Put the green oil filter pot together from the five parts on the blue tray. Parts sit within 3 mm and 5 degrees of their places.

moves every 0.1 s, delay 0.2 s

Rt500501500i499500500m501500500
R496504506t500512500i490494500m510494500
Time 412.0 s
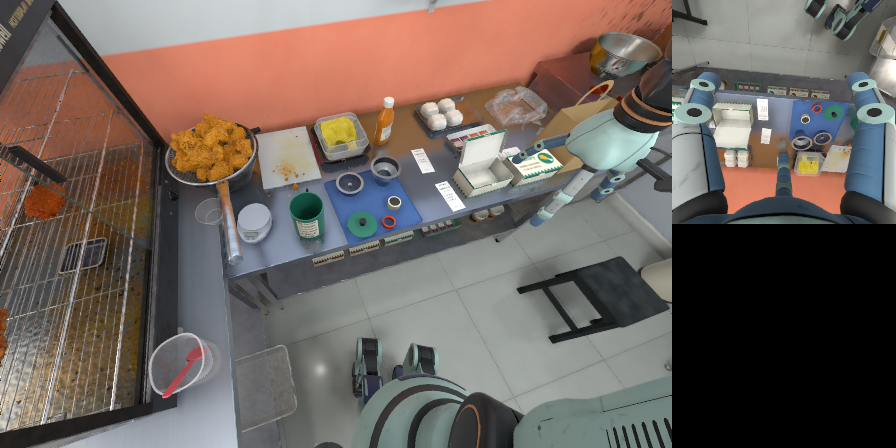C560 R602591325500600501401500513142t500418647i571541647m429541647e562506252

R490510514
R482516524t500510499i491495499m509495499
R476521533t500502501i498499501m502499501
R473525537t500510502i484491502m516491502
R473526537t500499500i498499500m502499500
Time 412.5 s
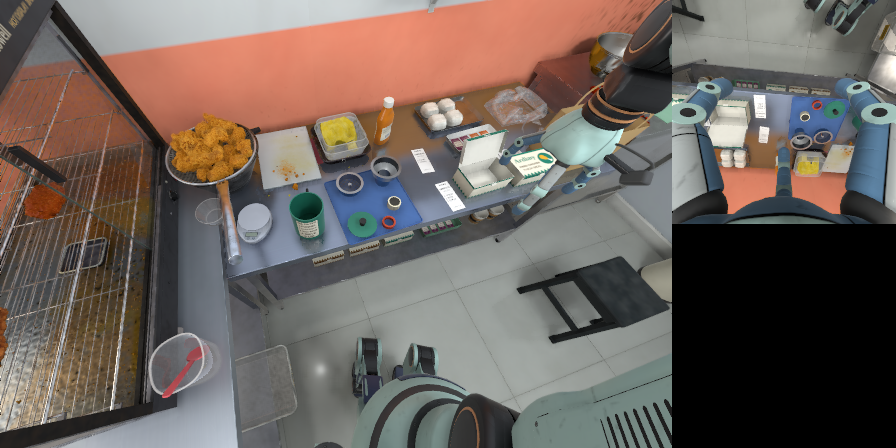C560 R595597335500600500401500513122t500431647i560534647m440534647e564508259

R473525536t500499499
R474525536t500501499i498499499m502499499
R473526537t500515500i481489499m519489499
R473527538t500500499i503501499m497501499
R474527537
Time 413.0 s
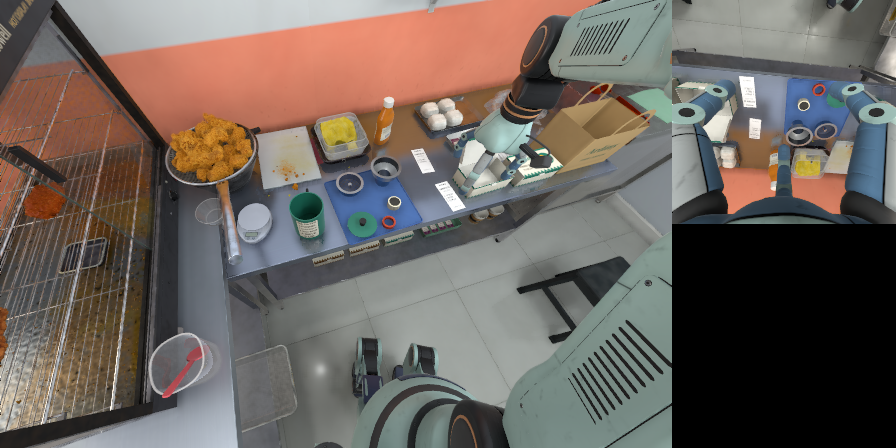C560 R580611355500600500401500513100t500438647i549528648m451528648e564517276

R473527536i512507499m488507499
R473527536
R474527536
R474529536
R475529536
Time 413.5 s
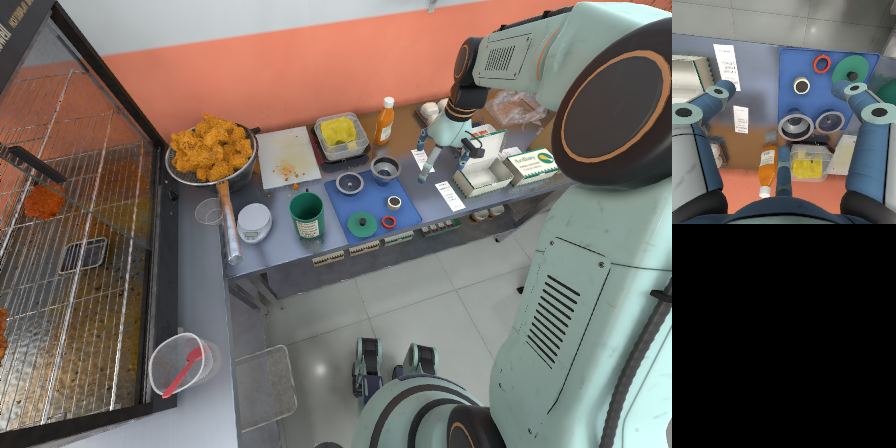C560 R566626375500600500401500513116t500433646i557533647m443533647e561531295

R475529535500500500500
R475529534
R476531533
R479530530
R483528523
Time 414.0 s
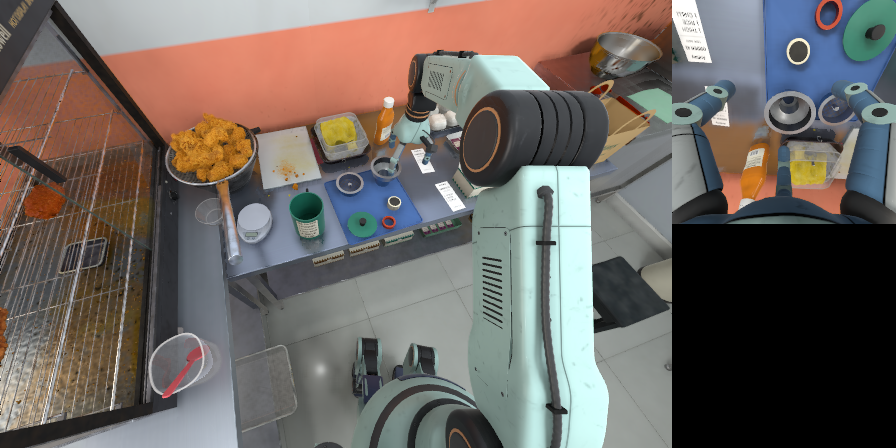C560 R552642394500600499401500513116t500433646i557533647m443533647e555554311

R489524515
R495515508
hold
R500501500
hold
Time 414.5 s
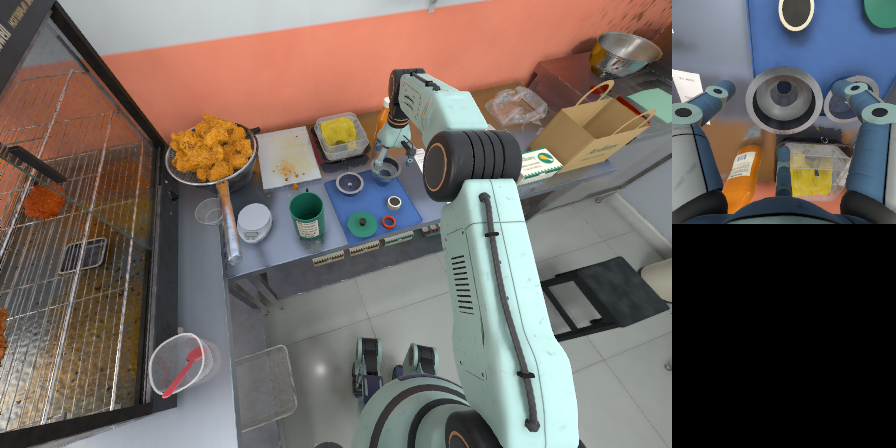C560 R546653401500600499401500513116t500433646i557533647m443533647e552569317

hold
R500506501
R499515501t500502500i499499500m501499500
R499518501t500509500i490494500m510494500
R500514501t500508500
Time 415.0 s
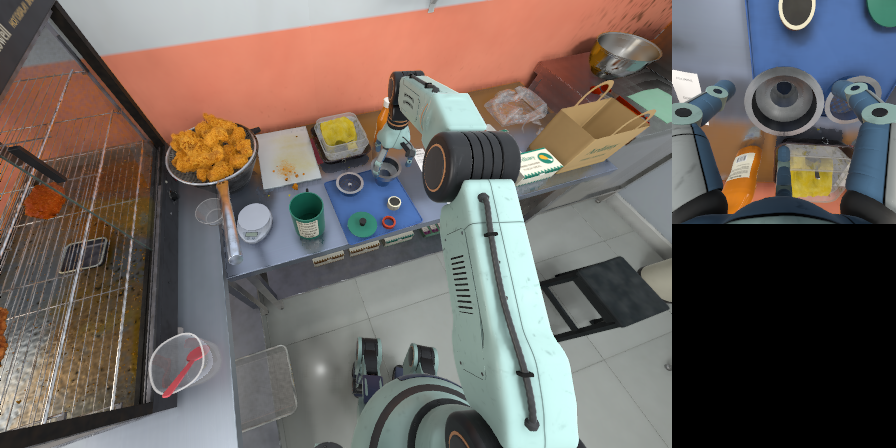C560 R546656401500600500401500513116t500434646i557533647m443533647e552571318

R500508500t500503500i499500500m501500500
Rt500503501i496498501m504498501
Rt500509501i489494501m511494501
Rt500515500i481489499m519489499
Ri483490499
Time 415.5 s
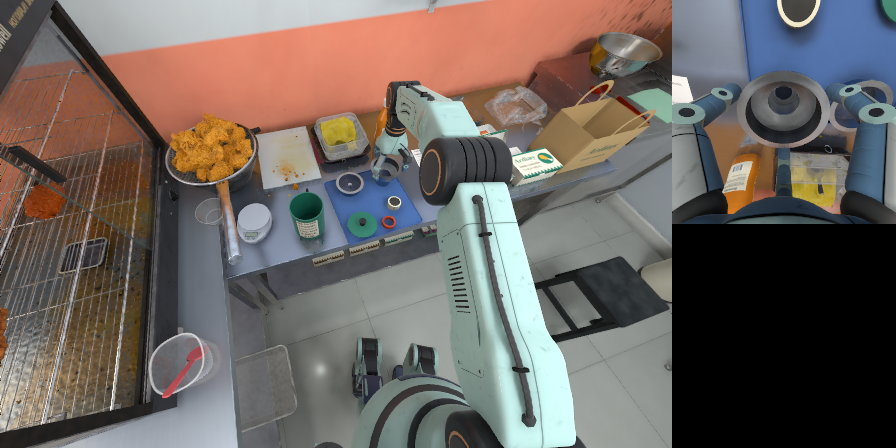C560 R546660402500600500401500513100t500441647i550529647m450529647e551573319

R500495500m515491499
R500487500m512493499
R498476498t500513499i489492499
R494467495t500511500i490493500m509493500
R486462490t500509500i493494500m507494500
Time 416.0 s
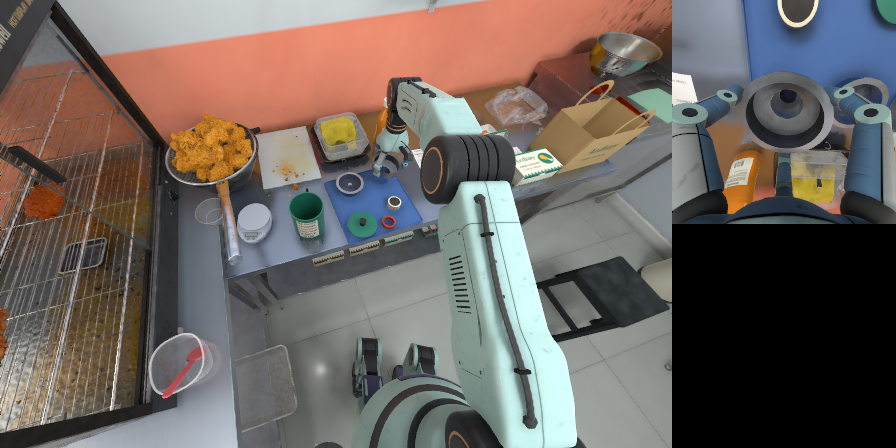C560 R545654401500600500401500513092t500443647i545527647m455527647e551570318

R477462483t500506500i495495500m504495500
R469466478i497496500m503495500
R465472474t500505500m503496500
R462478473t500507500
R461481471t500508500i495495500m505495500
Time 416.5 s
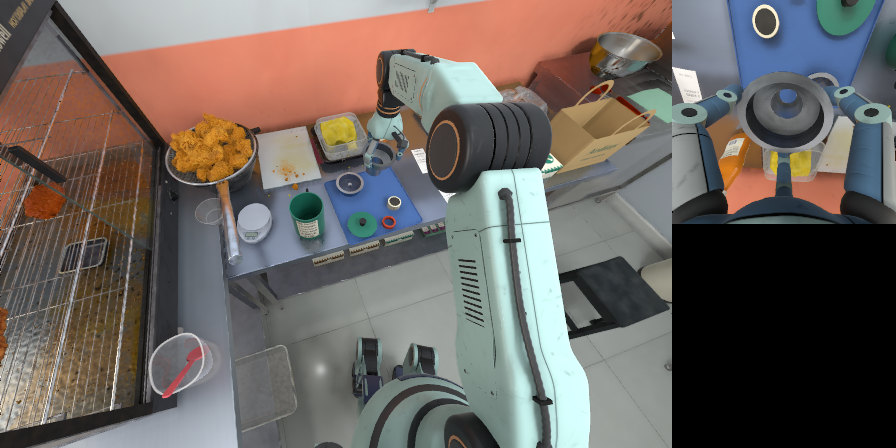C560 R532636392500600500401500513093t500443647i546527647m454526647e546551309

R459485470
R460488471t500509500i494494500m505494500
R459490470
R459492470i495494500
R459494470
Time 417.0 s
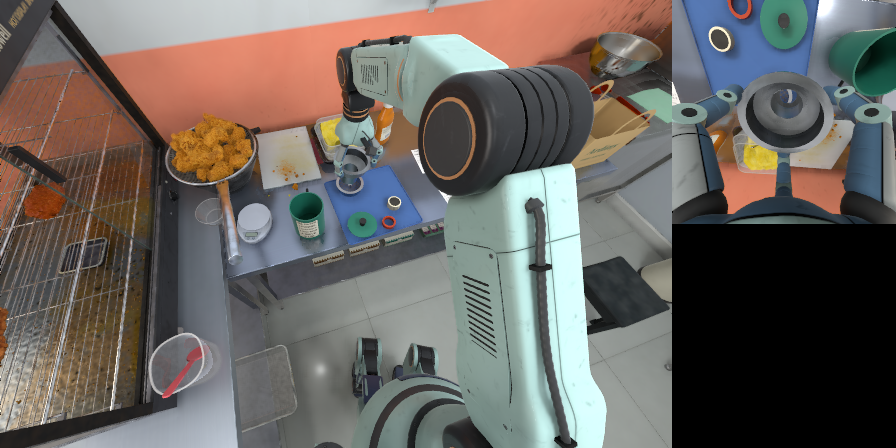C560 R510628375500600500401500513093t500443647i546526647m453526647e538537298

R459496470t500508500i496495500m505495500
R461498472500500500500
R463499474
R469499478i497495500m504495500
R478500484
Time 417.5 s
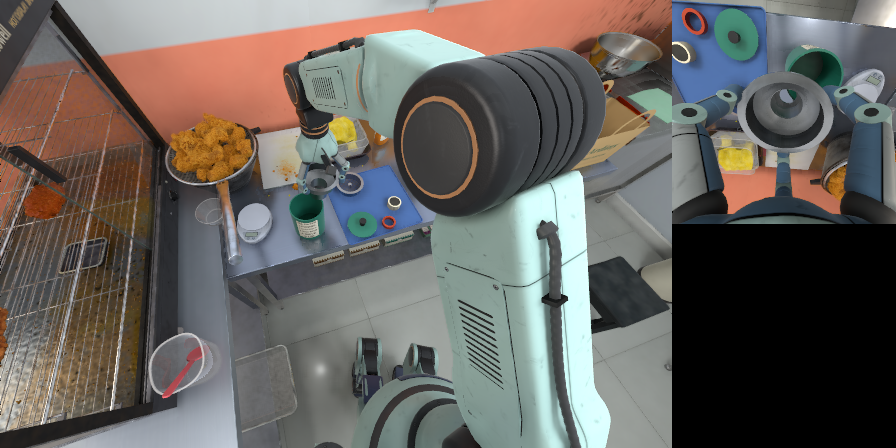C560 R488627359500600500401500513093t500442647i546526647m453526647e530532290

R487500490
Ri495494500
Rm505494500
Rt500509500
hold
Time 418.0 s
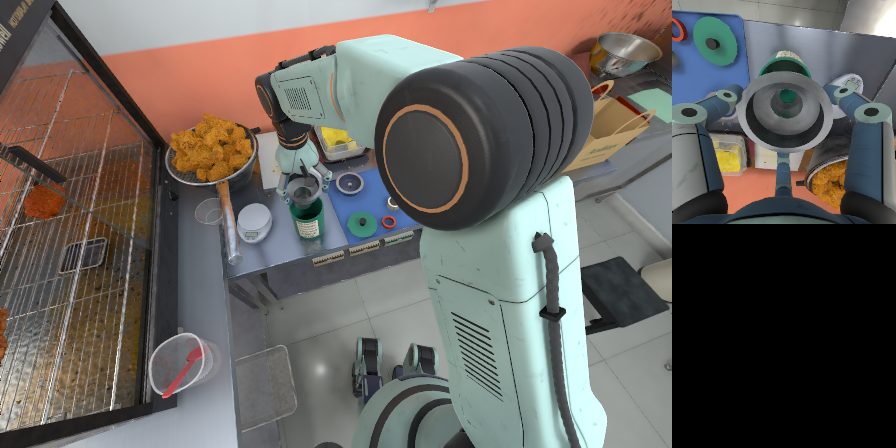C560 R482627354500600500401500513093t500442647i547526647m453526647e527531288

R499500500500500497500m504495500
R499500499499500491500
R498507499499500490500
R499517500
R500528499
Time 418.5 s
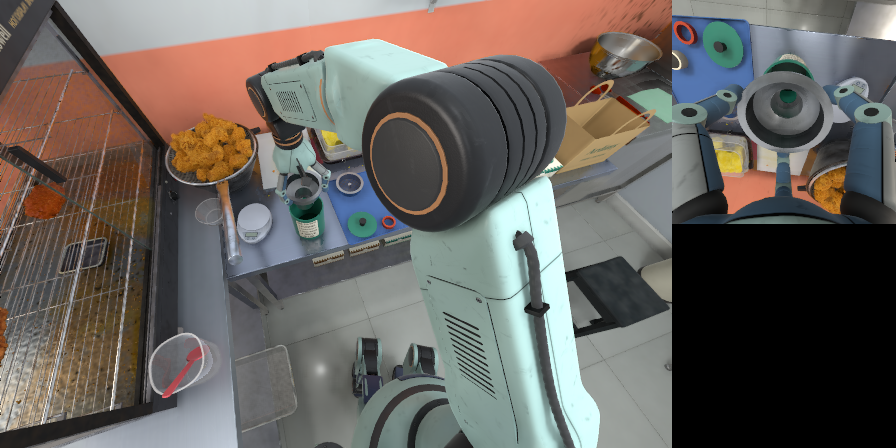C560 R482628354510600499401510513093t500443647i547526647m453526647e524534290

R501535499
R500534500
R500531500i496494500
R500524500
R500516500t500508500m503495500
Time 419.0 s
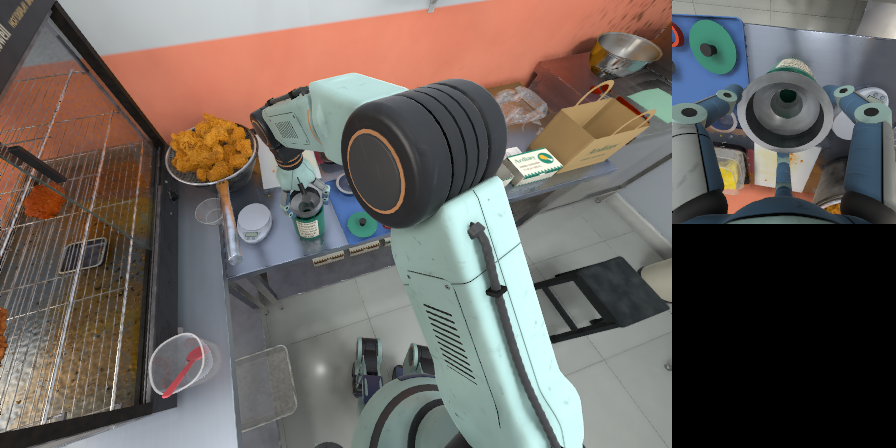C560 R482645354511599499401511513093t500443647i547525647m453526647e521540294

R501513499t500504500i497498500m502498500
R501513499t500500501i498501501m501501501
R501512500t500498500i500502501m500502501
Rt500496500i501503501m500502501
Rt500491499i507506500m492506500
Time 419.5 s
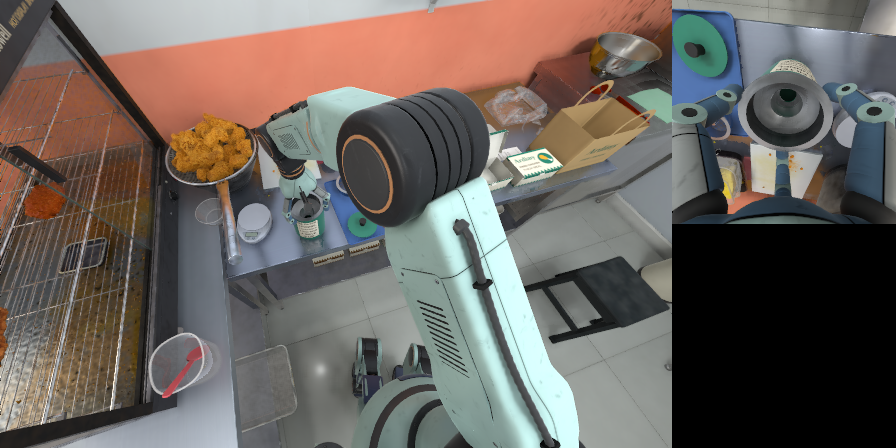C560 R482650354510599499401510513099t500441647i550526647m450527647e520543295

Rt500494500i508507500m491507500
Ri505504499m494504499
Rm499501499
Rt500501500m501500500
hold
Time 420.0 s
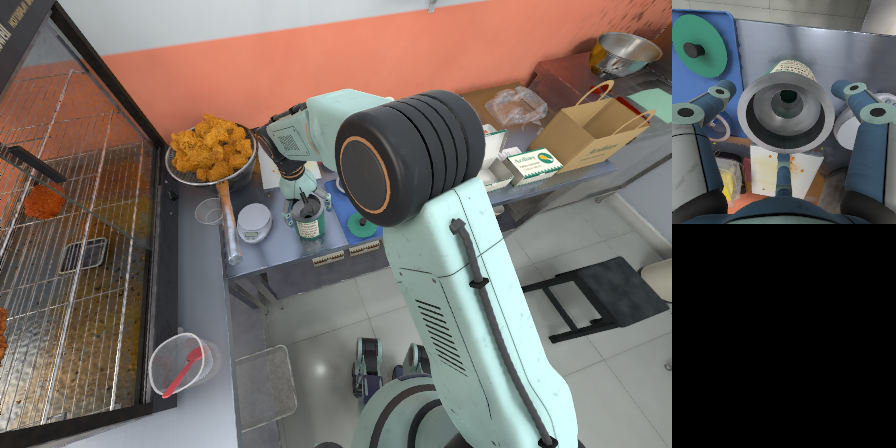C560 R482651354511599499401511513115t500435647i557533647m443533647e520543296

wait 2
R499486500
R499472501
R511468503
R526472508500500501500t500505500i495497500m505497500
R541486512500500502500t500511500i489494500m510494500
R548500513500500502500i489494500m510494500
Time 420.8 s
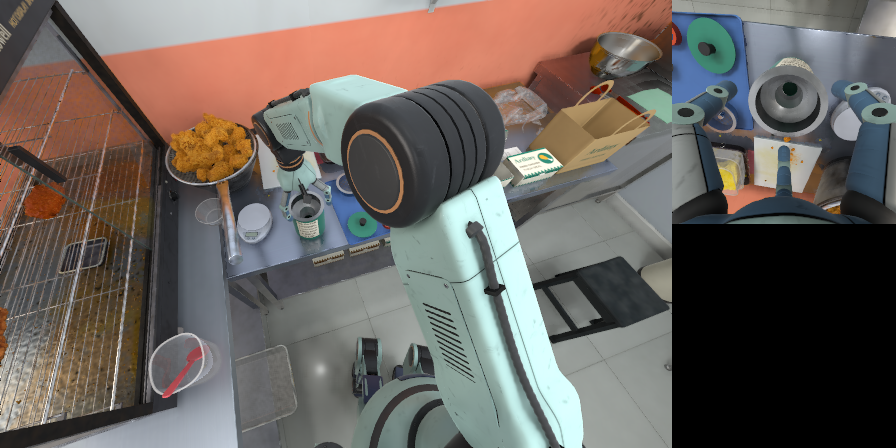C560 R485640355510599499401510513115t500435647i557533647m443533647e525536293

R551509514t500507500i489494500m510494500
R550513514500500501500t500504500i489494500m510494500
R550516514500500502500t500504500i489494500m510494500
R549518514500500502500t500506500i490494500m510494500
R549520514t500508500i496498500m509495500
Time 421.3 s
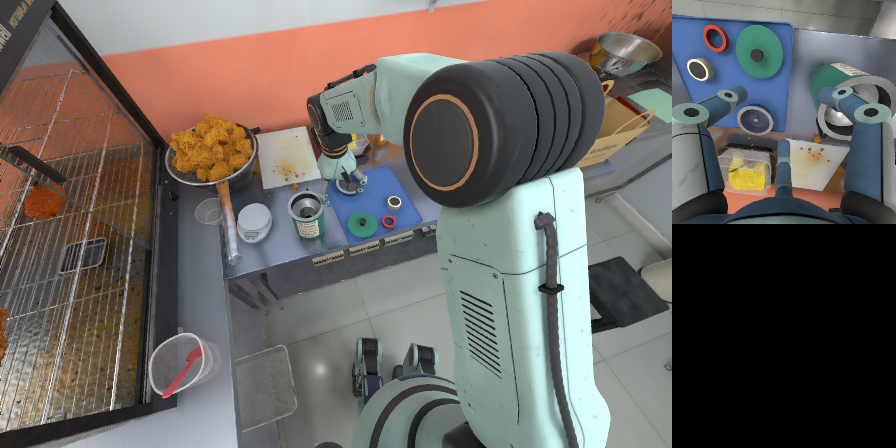C560 R511642363506600499401506513082t500447647i541523647m459524647e538534296

R548522513500500501500t500511500i496498500m505497500
R547523513500500502500t500512500i496498500m504498500
R545524512501500502500t500503499i494496499m505497499
R542525512501500501500t500504500i498499500m501499500
R538526511500500501500t500505499i496497499m505497499
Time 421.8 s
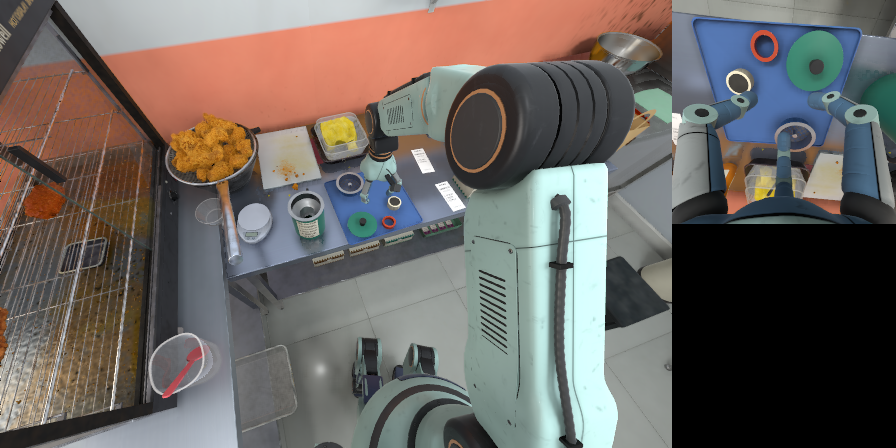C560 R538654371503600499401503513058t500462647i532519647m469518647e549540303

R528524508500500501500t500510498i490494497m510494497
R516519504501500501500t500501500i501501500m499501500
R508511502501500501500
hold
hold
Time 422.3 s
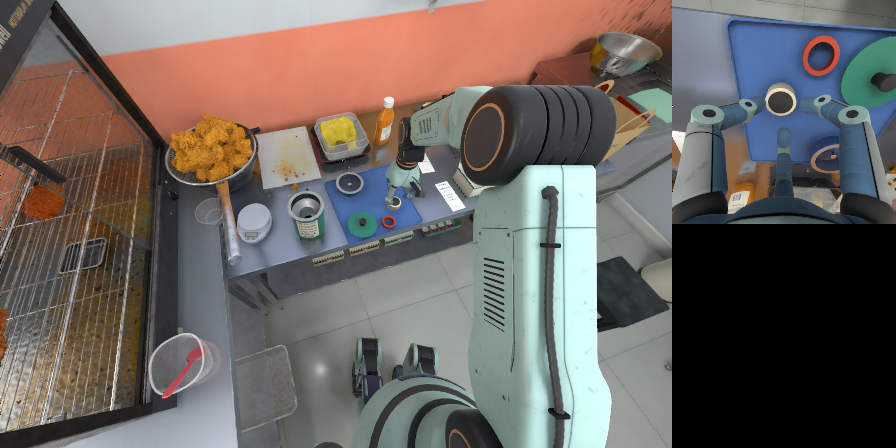C560 R553666375500600500401500513046t500467646i526515645m474515646e556548308

hold
R499508500
R500516500
R500516500
R500512499t500506500i496497500m505497500
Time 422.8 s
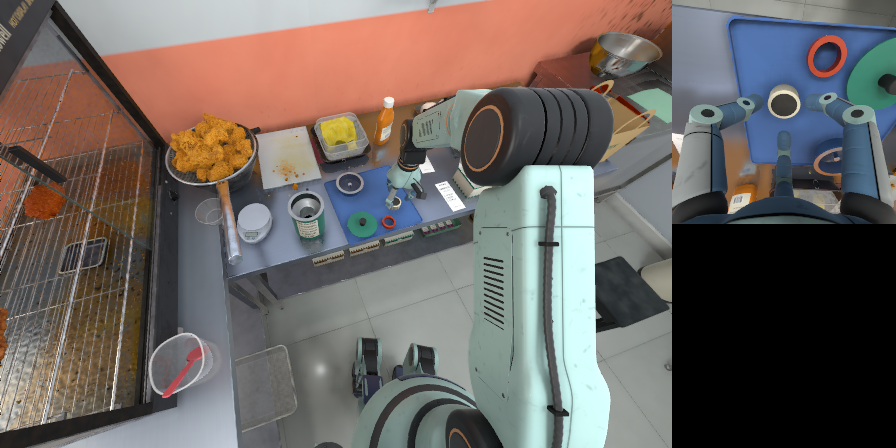C560 R553668375500600500401500513054t500465646i530518646m470517646e556550310

R500507500t500504500i498499500m502499500
R500503500t500504499i495497499m506497499
Rt500504500i497498500m504498500
hold
Rt500504501i497498501m503498501
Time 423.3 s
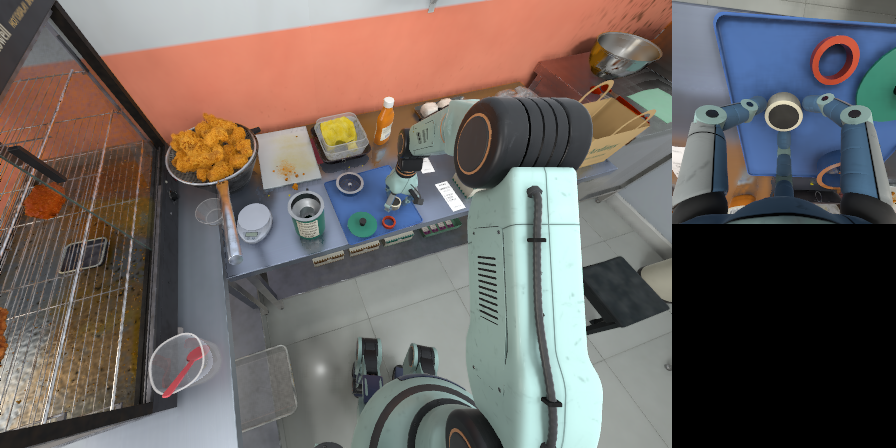C560 R553673375500600500401500513045t500470646i527516646m474515646e556552311

Rt500498500m499500500
R500499500t500501500i499500500m501499500
R500493500t500506498i495497498m506496497
R498485500t500510497i491495496m511493496
R488477497t500511496i488493494m513492494
R477474493i488493495
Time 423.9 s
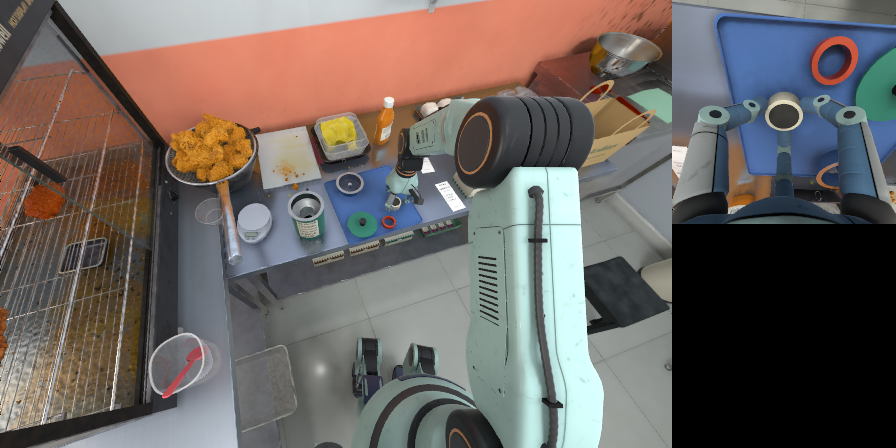C560 R553671375500600500401500513040t500472647i525514646m476514646e556550309

R467471491m512493495
R463471490
R461473489
R459475488
R457477488
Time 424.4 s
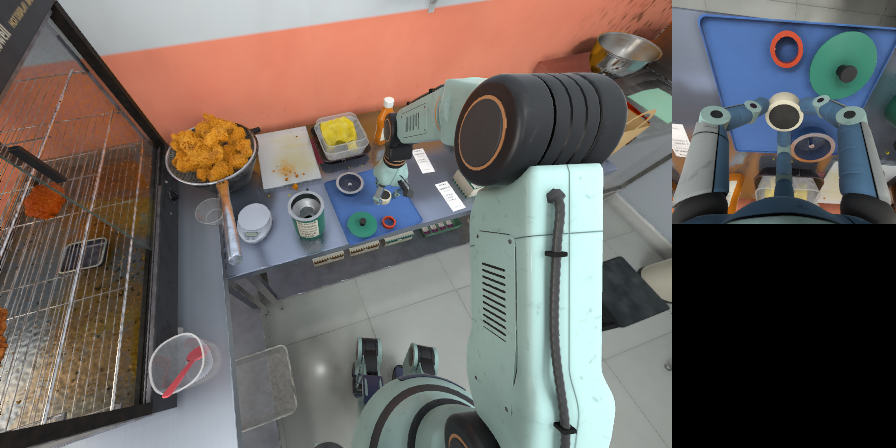C560 R538656371500600500401500513038t500473646i524514646m477514646e548539302

R457478488
R456480488
R456481487
R455484487
R454486488500500500500
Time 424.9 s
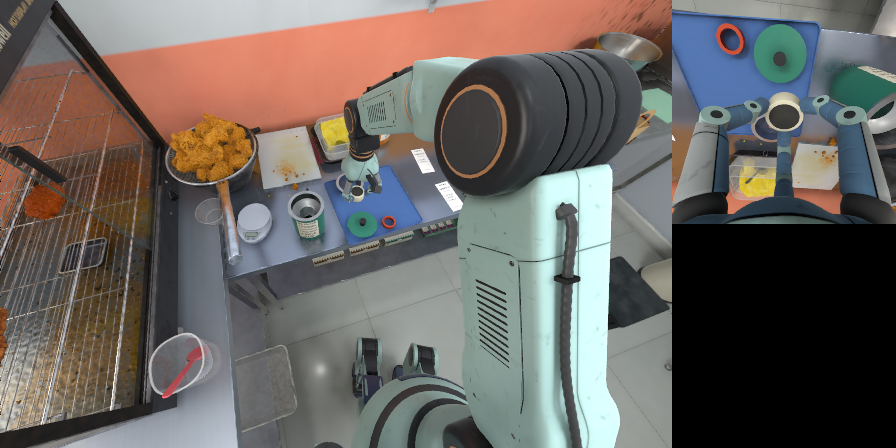C560 R514644364500600500401500513038t500473646i524514646m477514646e539533295

R453490487
R454494487
R458500488m513494496
R466507490
R480515494
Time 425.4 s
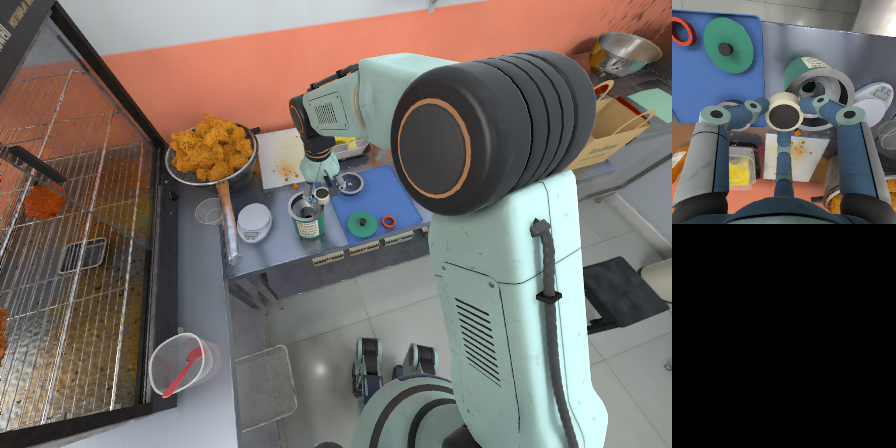C560 R489638356500600500401500513038t500473646i524514646m477514646e528534292

R493520498
R500517500t500508497i491495497m511495496
R501511500t500506498i493496498m509496497
R501506500
Ri492496497
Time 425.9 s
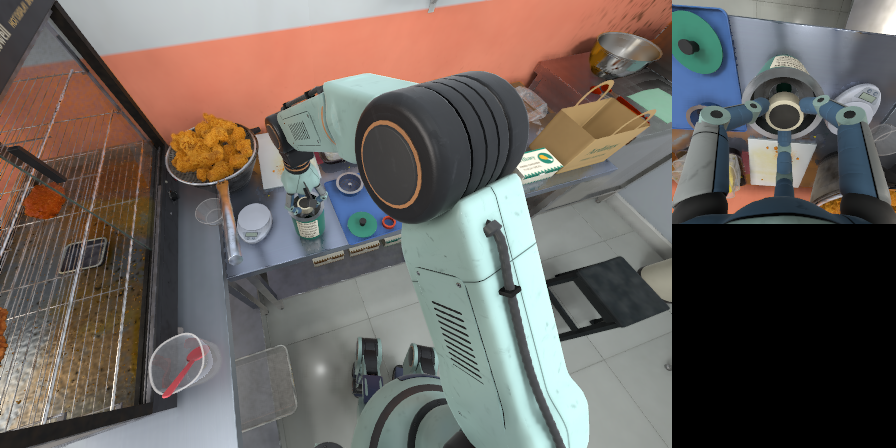C560 R482646354500600500401500513039t500473646i524514646m477514647e524538294

Ri491496497m508495497
hold
Rt500505499i493497498m506496498
R500501501t500502499i498499499m502499499
Rt500499500i501500500m499501500
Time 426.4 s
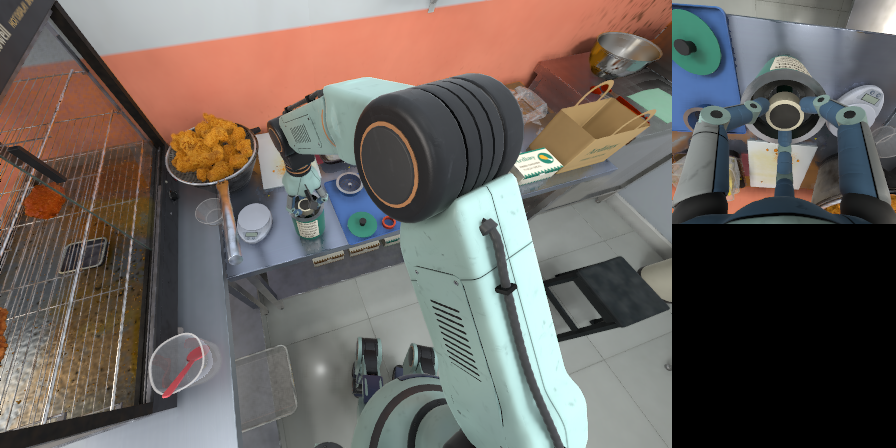C560 R482647354500600500401500513039t500473646i525514646m477514647e524538294

Rt500497500i503501500m498502500
R500499500t500499500i501500500m500501500
R500497500t500498500i502501500m498501500
R500495500t500495500i503502500m495502500
hold
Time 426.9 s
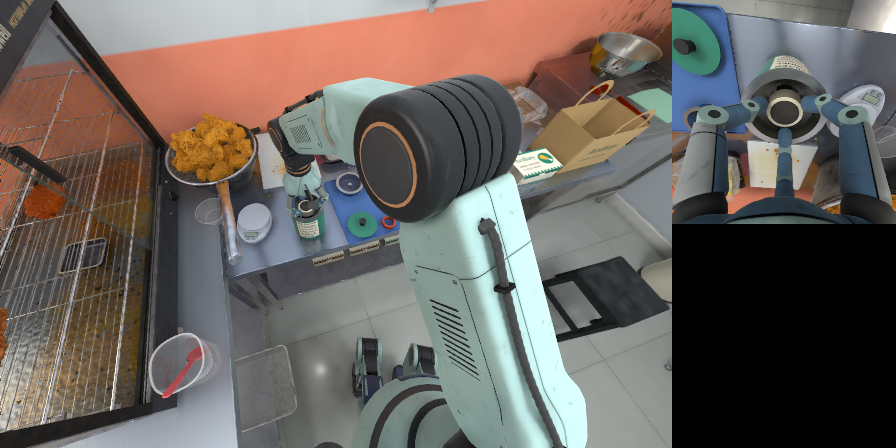C560 R482647354500600500401500513044t500471647i527515647m475516647e524538294

R500499500
Ri501501500m498500500
Rt500499500
R500498500
R500490500
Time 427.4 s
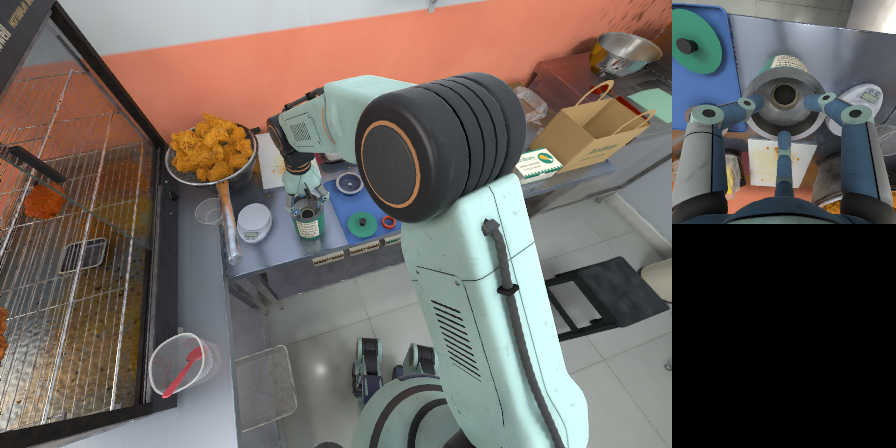C560 R482646354500600500401500513053t500465647i530517647m470518647e524538294

R503483500
R520485501
R539493501
R549502502
R552508502
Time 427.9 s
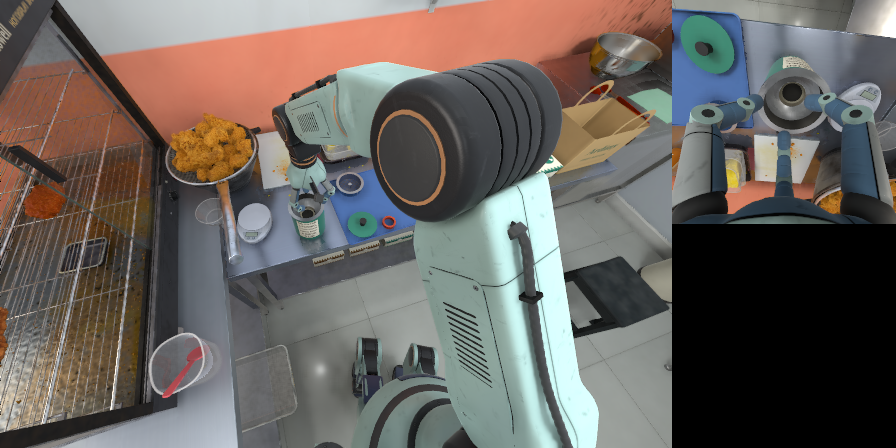C560 R491640355500600500401500513054t500465647i530517647m470518647e530533292

R553513502
R552516502
R551519501
R548522501
R548526501
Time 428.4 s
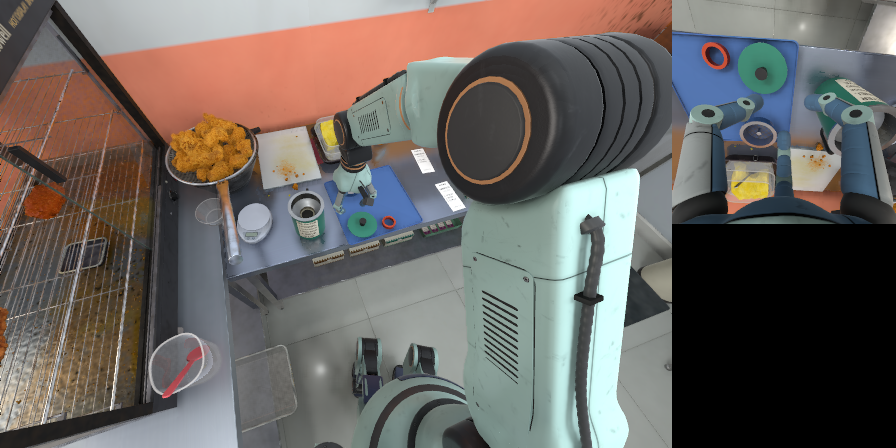C560 R519648356500600500401500513054t500465647i530517647m470517647e542530293

R545528502
R542529502
R537530501
R526526501
R516520500
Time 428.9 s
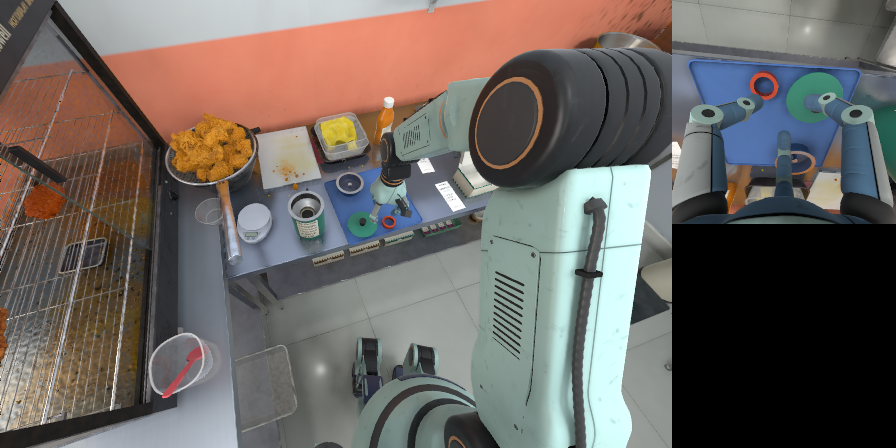C560 R543663357500600500401500513054t500465647i530517647m470517647e551536299

R507511500
R502504500
hold
hold
R500508500
R501515500
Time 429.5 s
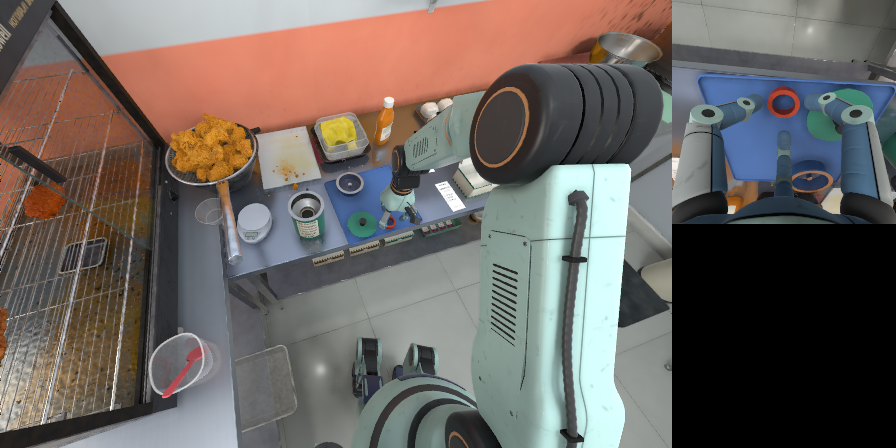C560 R547669357500600500401500513054t500465647i530517647m470517647e553539302

R501516500
R500511500t500506500i495497500m506497500
R500507500t500502500i498499500m502499500
R500503500t500505499i493496498m507496498
Rt500505500i496497500m505497500
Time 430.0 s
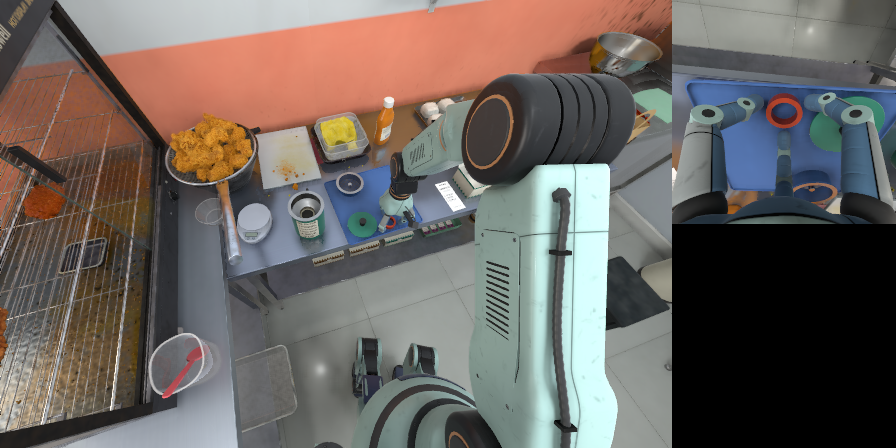C560 R547675357500600500401500513048t500468647i528516647m472516647e553543305

Ri496498500
Rt500499500i500500501m500499500
Rt500503499i495497498m505497498
R500499500t500507497i490494496m510494496
R500493500t500510497i488493495m512494495
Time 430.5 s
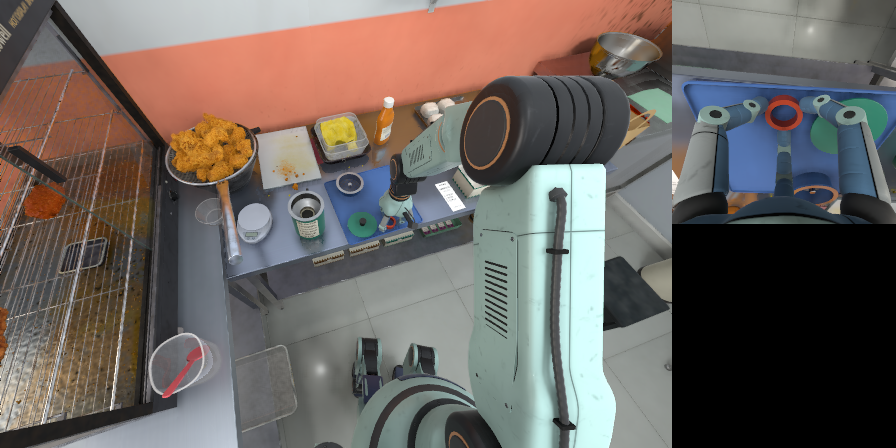C560 R547675357500600500401500513042t500470647i525514647m476514647e553543305

R498484500
R489475500
R479469499
R469465499
R463466499
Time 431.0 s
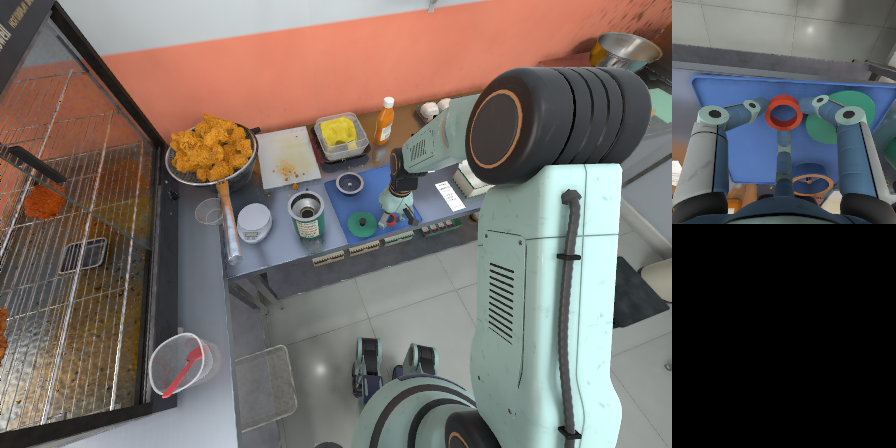C560 R544667357500600500401500513038t500472646i524513646m477513646e551537300

R459469499
R457471499
R455474498
R452477498
R452482498
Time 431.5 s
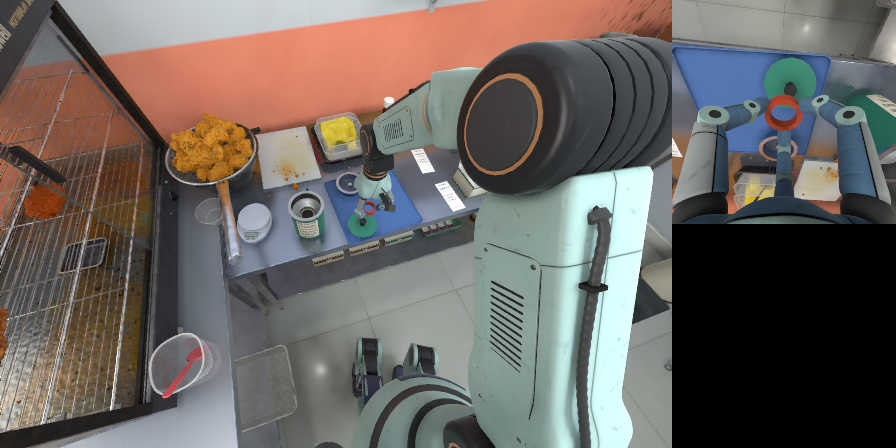C560 R522649356500600500401500513038t500472646i524513646m477514646e542530293

R450484499
R449489499
R449493499
R454500499
R461507498
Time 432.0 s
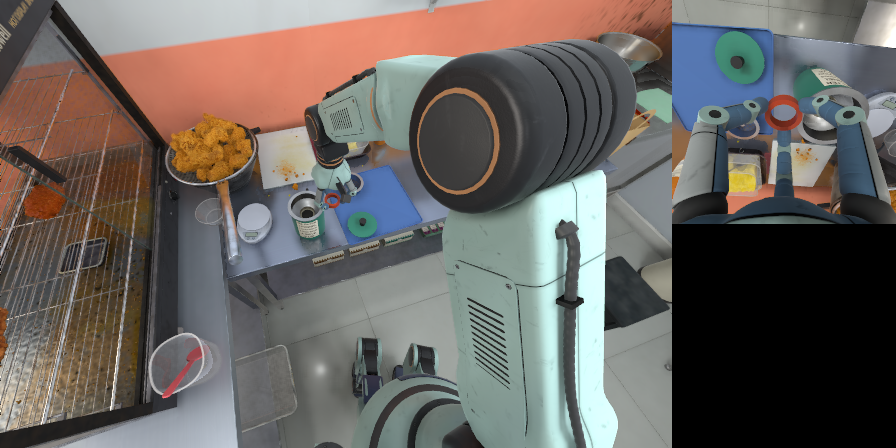C560 R495641355501600500401501513038t500472646i524513646m477514646e530533292

R478512499
R493514500
R500512500
R501508500
R501504500
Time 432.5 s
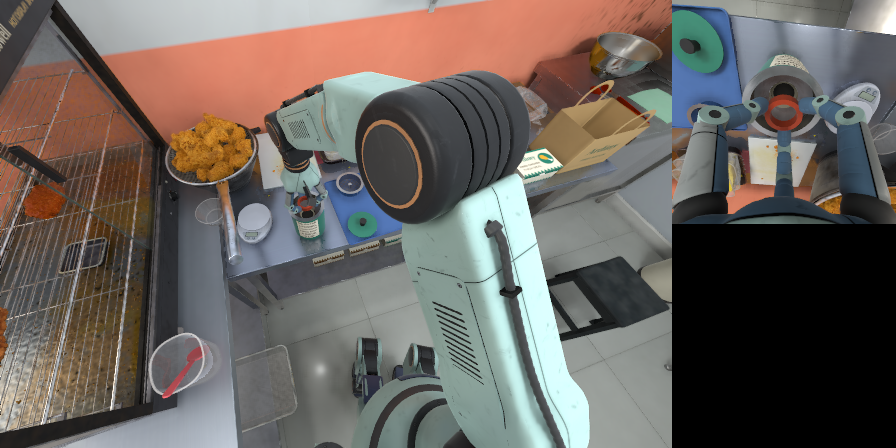C560 R481645354500600500401500513038t500472646i524513646m477514646e524538294

hold
R500500500
hold
Rt500506498i492495497m508495497
R500501500t500502499i497498499m503498499
Rt500499500i501501500m499501500
Rt500497500i503502500m497502500
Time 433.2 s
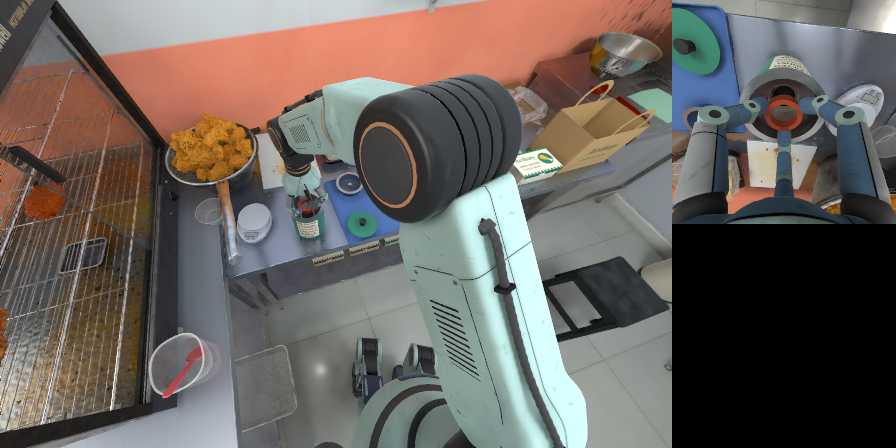C560 R482647354500600500401500513039t500472646i524513646m477513646e524539294

R500499501t500499500i501500500m499501500
R500495501t500498500i502501500m498501500
R500491500t500497500i503502500m496502500
hold
R500498500
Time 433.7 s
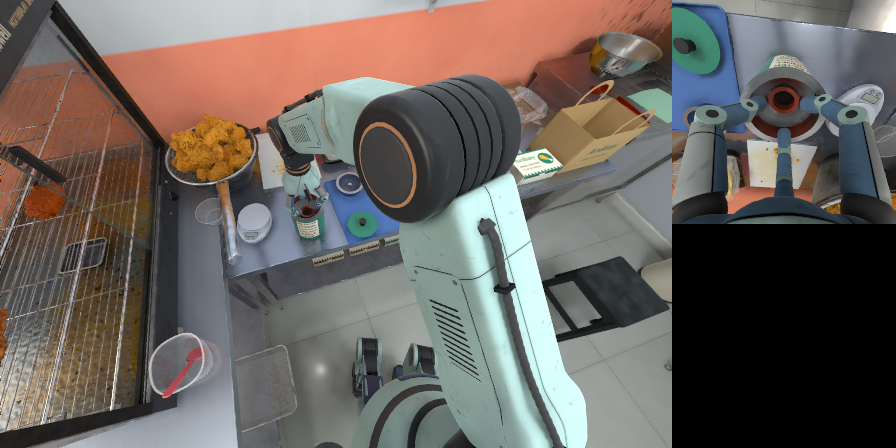C560 R482646354500600500401500513045t500469646i527515646m474515646e524538294

hold
hold
hold
Rt500510502i497499502m502498502
Rt500530501i494499506m505496506
Rt500549494i488497508m510493508
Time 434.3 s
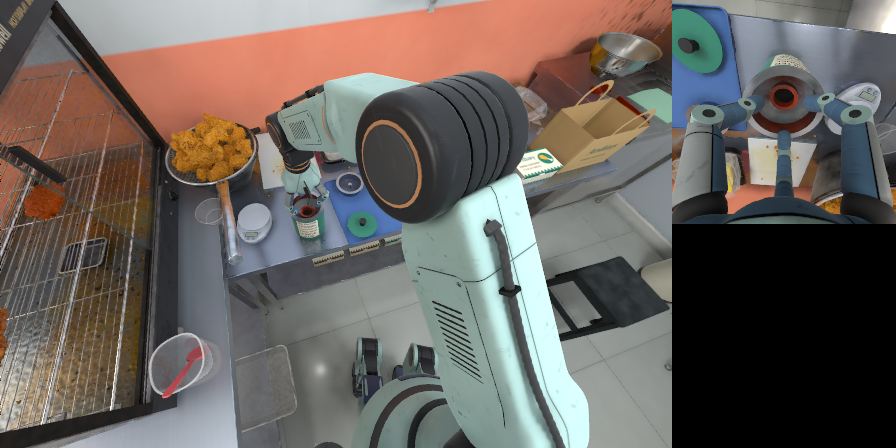C560 R482645354500600500401500513049t500468647i529517647m471517647e524538293

Rt500554483i485496506m513492506
Rt500535485i488496503m510494503
hold
Rt500508493m504498500
Rt500505496
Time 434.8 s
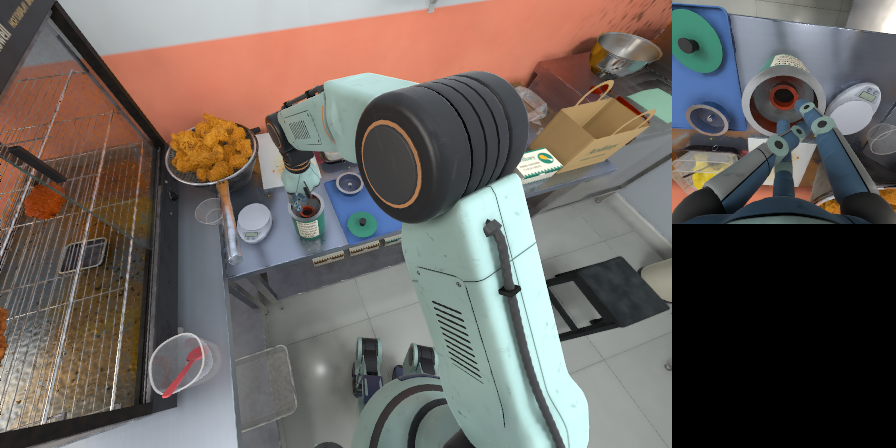C560 R482645354500600500401500513030t500529634i515513656m483509656e524538293

R500501500
R503505499
R506510498
R505512498
R502512499
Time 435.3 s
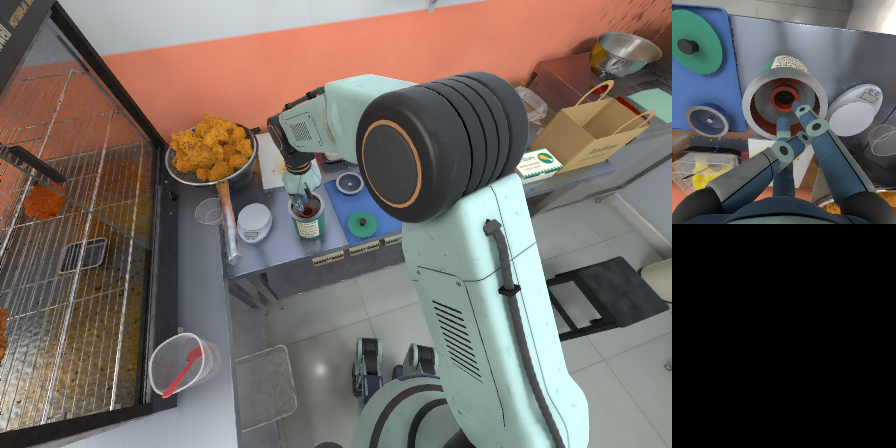C560 R483647354500600500401500513030t500534630i513513656m485508656e524538294

R500511500
R500511500
R500509500
R500509500m498501500
R500507499
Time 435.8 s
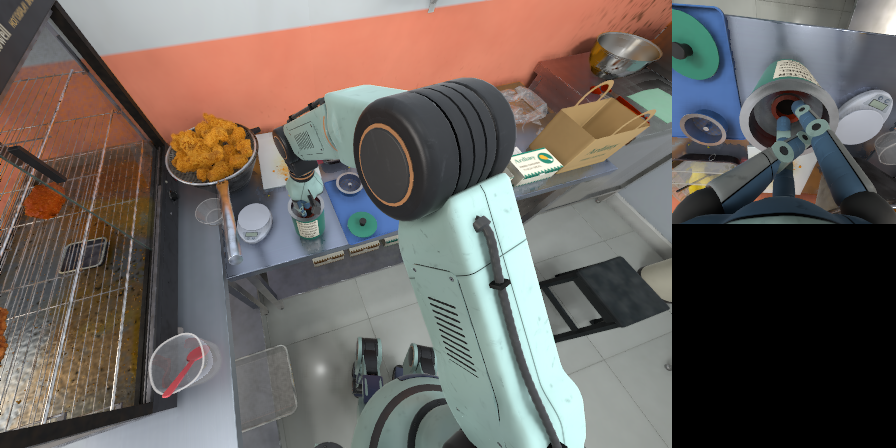C560 R483653354500600500401500513030t500534630i513512656m485508656e524540296

R500505499m498501500
R500497500m500501500
R500486500
R500473500
R500468499m500499500
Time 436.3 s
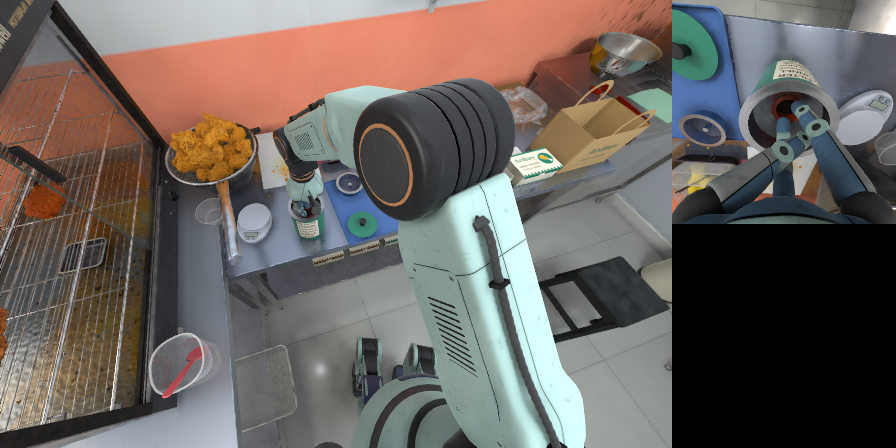C560 R483650354500600500401500513030t500534630i513512655m484509655e524539295

R500479500
hold
hold
hold
Rt500499501
